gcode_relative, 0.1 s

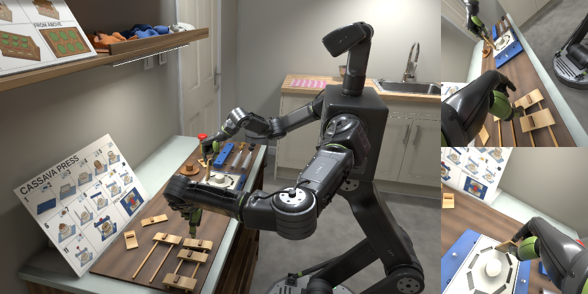R 515 -20 123, 4 21 -98, 100 -4 3, 0, tips 16 37 124, 16 55 126, 7 45 63, -10 43 56, -22 42 51. L 442 344 82, 0 1 -100, -11 99 1, 25, tips 15 -19 124, 15 -74 126, 6 -43 74, -10 -40 66, -21 -40 59. Base. Camera 161 1078 699, 25 -88 -40, -96 -27 0

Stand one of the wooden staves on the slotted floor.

T1 G91 G1 X0.3 Y2.8 Z-0.8 A-1.6 B-0.1 C-0.2 S0.0
T2 G91 G1 X0.0 Y0.0 Z0.0 A0.0 B0.0 C0.0 S24.3
